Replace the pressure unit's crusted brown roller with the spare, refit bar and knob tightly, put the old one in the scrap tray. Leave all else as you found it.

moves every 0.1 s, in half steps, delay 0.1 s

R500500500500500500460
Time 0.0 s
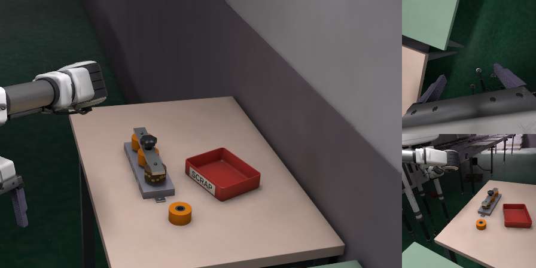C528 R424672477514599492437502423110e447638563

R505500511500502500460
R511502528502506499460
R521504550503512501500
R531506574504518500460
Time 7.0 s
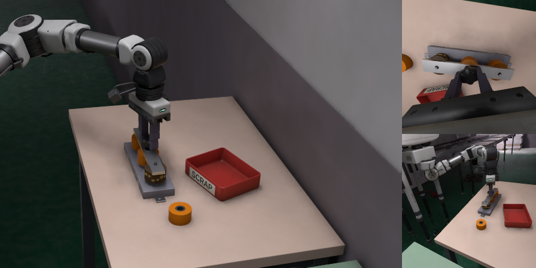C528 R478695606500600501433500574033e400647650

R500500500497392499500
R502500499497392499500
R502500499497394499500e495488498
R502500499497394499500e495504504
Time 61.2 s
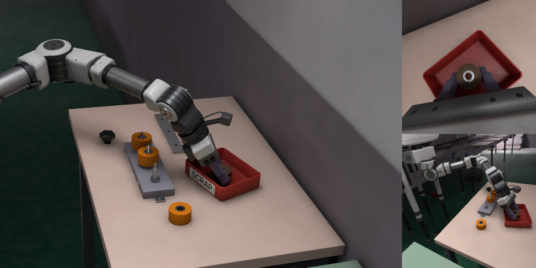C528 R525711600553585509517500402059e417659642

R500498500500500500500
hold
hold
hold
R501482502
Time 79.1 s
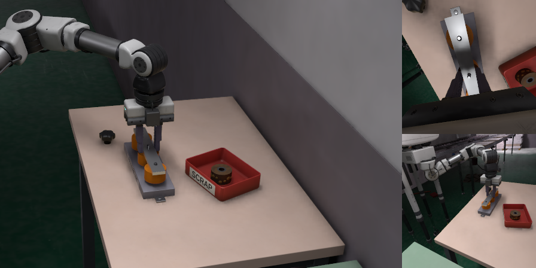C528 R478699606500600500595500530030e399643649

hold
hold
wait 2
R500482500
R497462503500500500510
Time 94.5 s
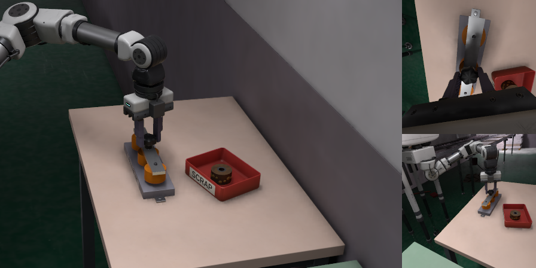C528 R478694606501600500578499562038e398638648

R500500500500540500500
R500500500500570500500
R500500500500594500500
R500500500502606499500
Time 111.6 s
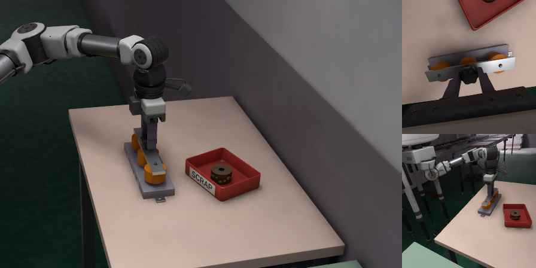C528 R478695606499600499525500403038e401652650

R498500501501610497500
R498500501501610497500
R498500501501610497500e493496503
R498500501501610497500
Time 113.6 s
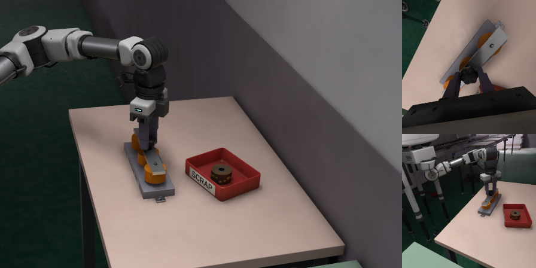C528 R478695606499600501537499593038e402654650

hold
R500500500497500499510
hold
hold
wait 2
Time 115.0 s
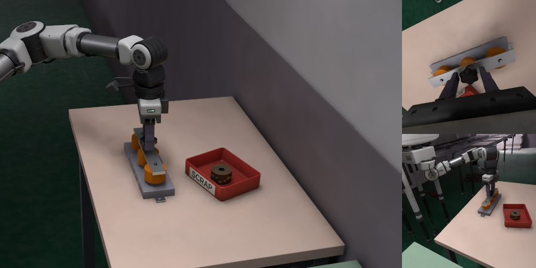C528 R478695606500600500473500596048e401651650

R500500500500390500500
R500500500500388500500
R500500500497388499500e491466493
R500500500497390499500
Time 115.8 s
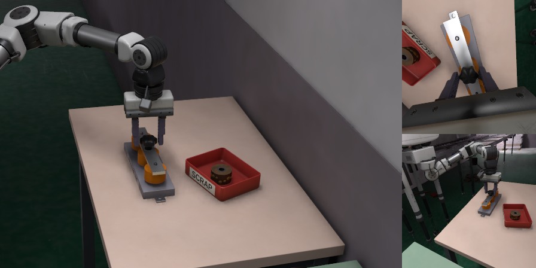C528 R478695606500600500405500468048e398641648

R500500500498390501500e501506502
R500500500498390501500
R500500500500390500500e500500500
R500498500500390500500e501504502
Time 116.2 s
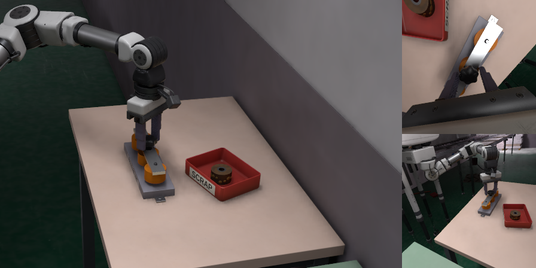C528 R478695606500600500458500409048e398640648

R500500500498390501500
R501500502498390501500e500502500
R500500500500390500500e500502500
R502502499500390500500e499496498
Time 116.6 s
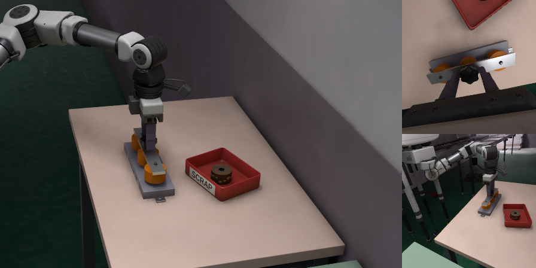C528 R478695606500600500536500407048e398640648

R500500500500388500500e502500499
R499500498498388501500
R500500500498390501500e502508504
R500498500498390501500e501506502
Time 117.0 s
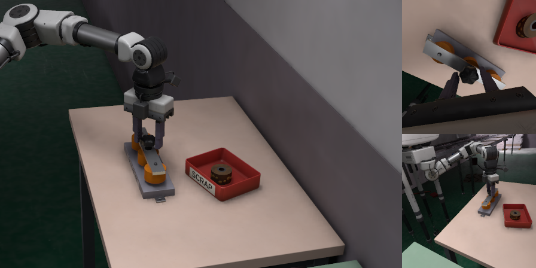C528 R478695606500600500593500463048e398639648

R500500500498390501500
R500500500500392500500e498488496
R500500500500408500500e501504502
R500502500498428501500
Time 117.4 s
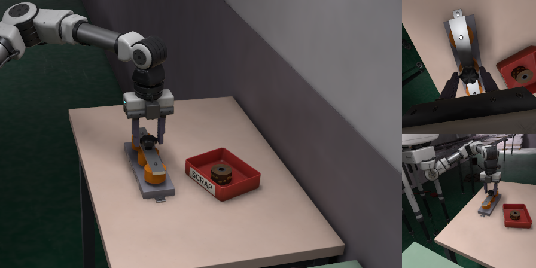C528 R478695606501600500592499539048e398639648

R500500500498460501500
R500498500500486500500
hold
R500500500500500500460
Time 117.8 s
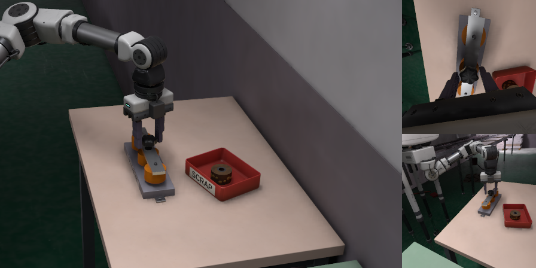C528 R478695606500600500579500561048e398638648

R500500500500500500460
R500500500500500500460
R500500500500500500460
R500500500500502500466
hold
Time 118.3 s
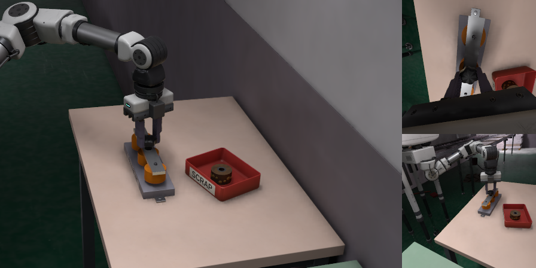C528 R478695606500600500579500562033e398638647

R500500500500504500500
R500500500500526500500
R500500500500554500500e505522507
R500500500502580499500
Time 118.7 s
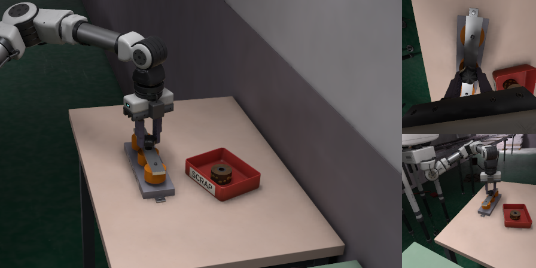C528 R478695606500600500584500555033e398639648

R500500500502598499500
R500500500502606499500
R500500500502608499500
R498500501504608498500
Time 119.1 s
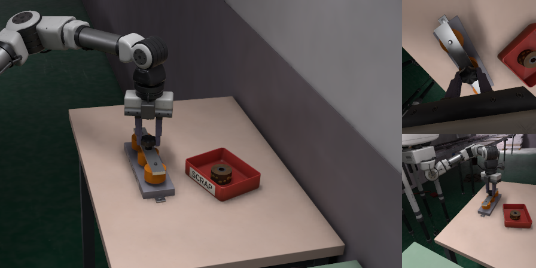C528 R478695606500600499600500491033e399645649

R498500501503608497500e505530507
R498500501503608497500
R498500501503608497500
R498500501503608497500
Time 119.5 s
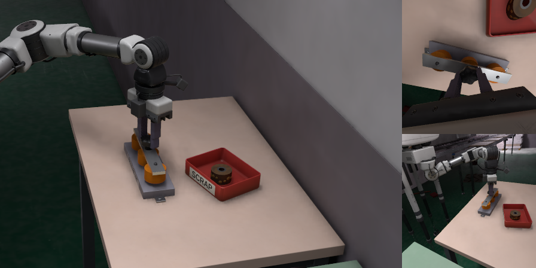C528 R478695606499600499563500423033e401651650

R498500501502610495500e491496504
R498500501500610496500
R498500501500608496500
R498500501500608496500e493500503
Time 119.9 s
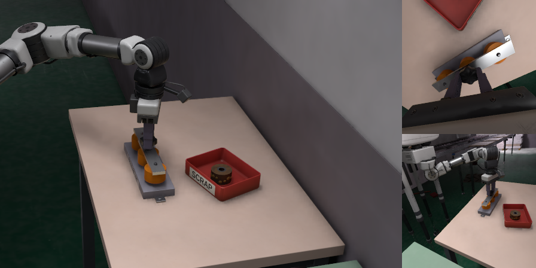C528 R478695606499600500489500401033e402652650

R498500501500606496500e490488502
R498500501500596496500
R498500501498580496500
R499500503498562496500
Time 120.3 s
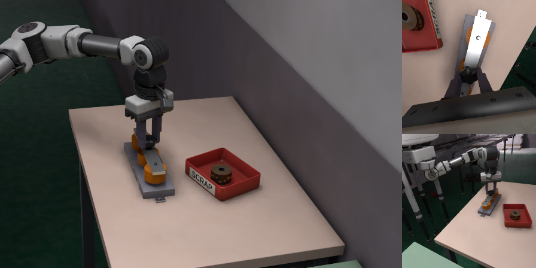C528 R478695606499600500424499435033e402652650

R499500503499546498500
R499500503499528498500
hold
hold
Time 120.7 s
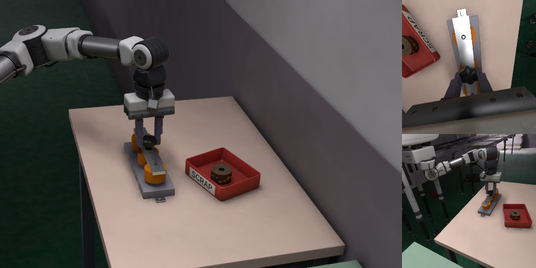C528 R478695605499600500407499463033e402653650

hold
hold
R499500503499518498500
R499500503499532498500e492488501
R499500503501540497500e490472498
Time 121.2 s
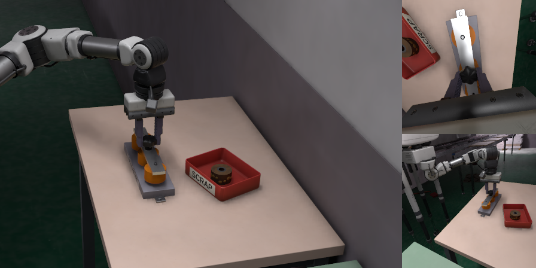C528 R478695605500600500406500466033e402654650

R499500503501542497500
R499500503501538497500
R499500503501532497500
hold
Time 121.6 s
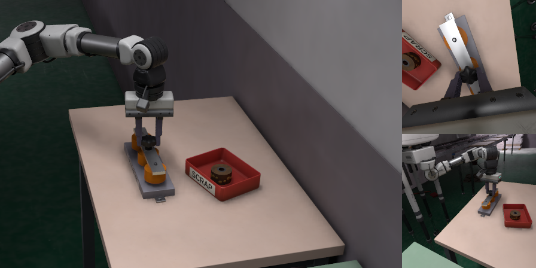C528 R478695606500600500401500489033e401651650

hold
hold
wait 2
R498500501500504500500
R498500501500500500537
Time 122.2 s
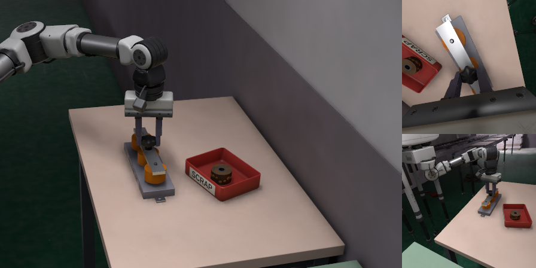C528 R478695606500600500400500494033e401651650

hold
hold
hold
hold
hold
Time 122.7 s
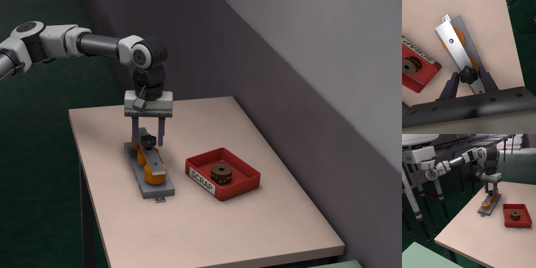C528 R478695606500600500400500494054e401651650

hold
hold
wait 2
R500482500
R500462500500498500520
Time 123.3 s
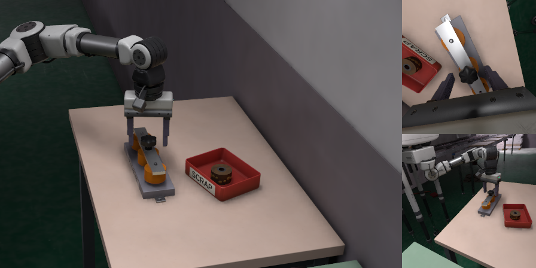C528 R478695606500600500400500494070e401651650

R493440499501498497500
R482432494502500490500
R473438492507500480500
R466450490509500470500
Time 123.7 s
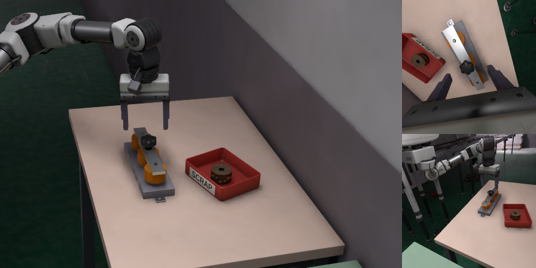C528 R476682605505600501400505494089e399645650

R460458488511500465500
R458460487511500463500
R455460486511500465500
R456460488510500466500
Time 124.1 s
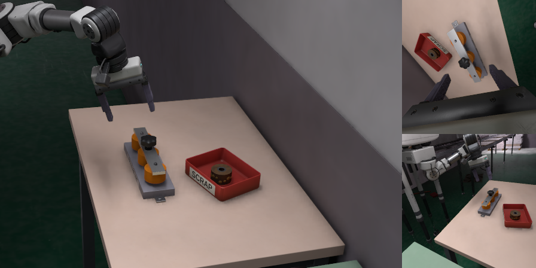C528 R468674603527596509404528495090e385641653

R463466489508500473500
R473476492505500481500
R488488496502500490500
hold
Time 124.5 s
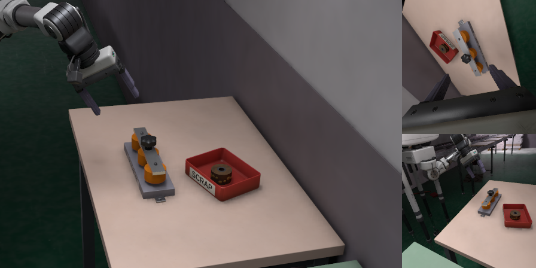C528 R460667600547587515412548497090e373640655

R500500500500500500500
hold
R500500500
hold
hold
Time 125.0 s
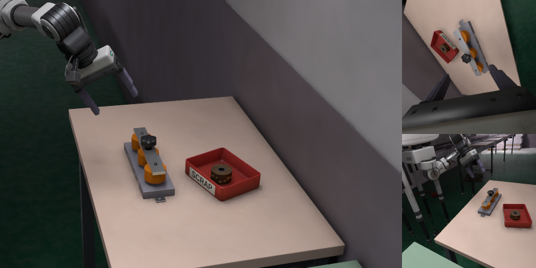C528 R460666600548587515413549497090e372640655

hold
hold
hold
hold
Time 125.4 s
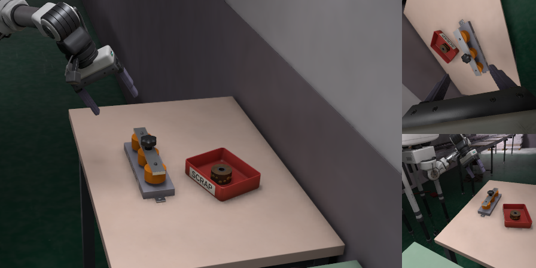C528 R460666600548587515413549497090e373640655

hold
hold
hold
hold
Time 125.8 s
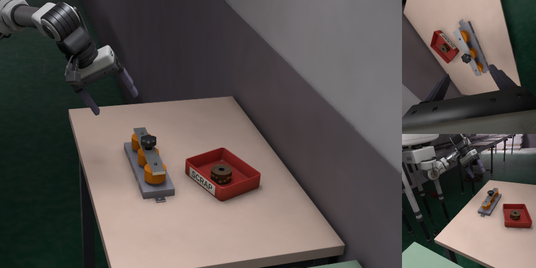C528 R460666600548587515413548497090e373640655

done
